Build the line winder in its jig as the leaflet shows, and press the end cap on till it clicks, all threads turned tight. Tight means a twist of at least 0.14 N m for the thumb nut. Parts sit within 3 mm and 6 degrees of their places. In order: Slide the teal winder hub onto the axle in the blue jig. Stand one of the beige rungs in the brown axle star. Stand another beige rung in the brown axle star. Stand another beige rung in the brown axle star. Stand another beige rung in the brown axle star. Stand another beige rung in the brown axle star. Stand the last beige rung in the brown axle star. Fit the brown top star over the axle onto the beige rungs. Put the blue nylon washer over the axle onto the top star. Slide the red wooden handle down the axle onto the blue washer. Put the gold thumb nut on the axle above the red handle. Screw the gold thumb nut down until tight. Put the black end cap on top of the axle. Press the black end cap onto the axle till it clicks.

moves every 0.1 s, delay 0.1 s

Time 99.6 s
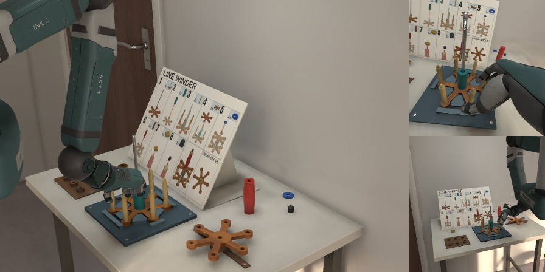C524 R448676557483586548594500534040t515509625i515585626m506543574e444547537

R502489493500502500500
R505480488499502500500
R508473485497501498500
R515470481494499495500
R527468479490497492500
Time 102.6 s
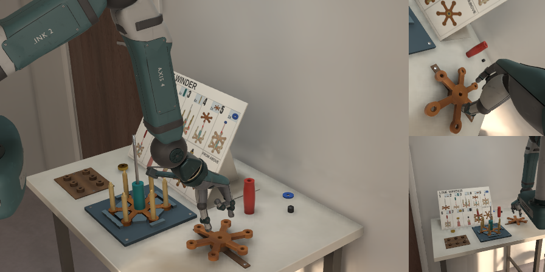C524 R505680534516597484569500572040t515509625i515585626m506543574e461544508

R500514500e497515499
R500505500
hold
hold
hold
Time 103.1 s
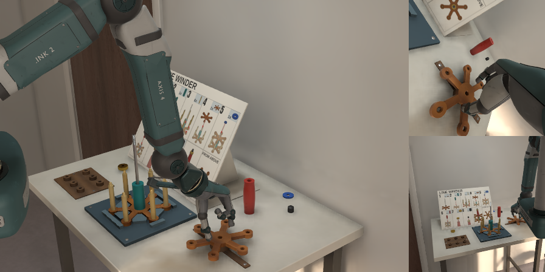C524 R505685534516597484569500572040t515509625i515585626m506543574e460547508

hold
R500506500
R500511500
R500514500
R501512500
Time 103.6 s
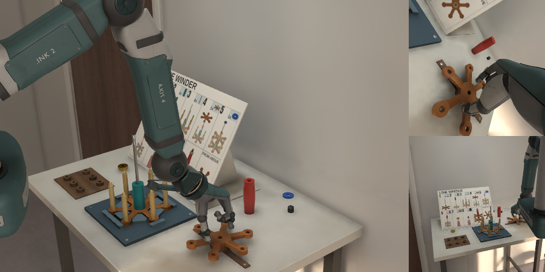C524 R505689534516597484569500572040t515509625i515585626m506543574e462550509

R500508500
hold
hold
hold
R501500500502503501500t500501500i500499500
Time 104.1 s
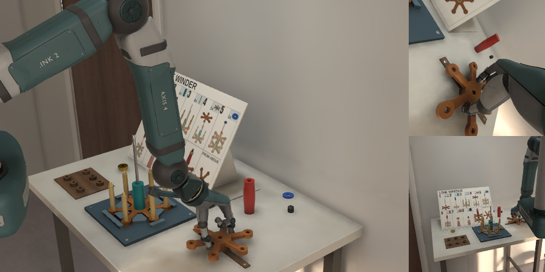C524 R505691534516597484569500572040t515509625i515585626m506543574e463552509

R501500500504506503500t500505500i500495500m500500499
R501499499505510505500t500500499i500499500m500501500
R501499499506511505500t500505500i500495500m500500499
R502499499507512505500t500509499i500491499m500500497
R501500498508513505500t501511499i501489499
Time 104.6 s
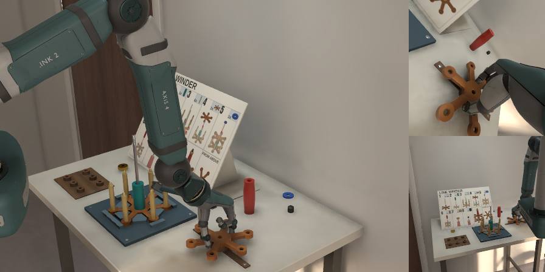C524 R505690534507599491580500560032t515514624i515579625m506544573e463552508

R501500498508513505500t500498500i500503500m500500502
R501500498508513505500t500496500i500505500m500500503
R501500498508513504500t500495500
R501500498508513504500t500498500
R500500498508513503500i499500500
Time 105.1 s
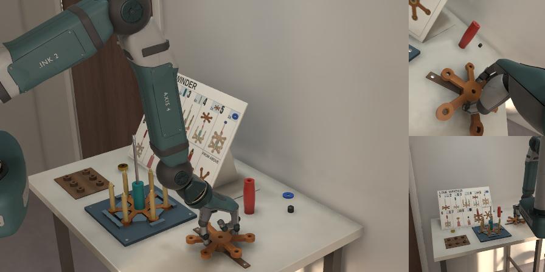C524 R505690533498600505592500540037t515511624i515583625m506544574e464552507

R500500498509513503500i500499500
R500500498509513502500t500501500
R500500498509512502500
R500500498509512502500
R500500498509512501500
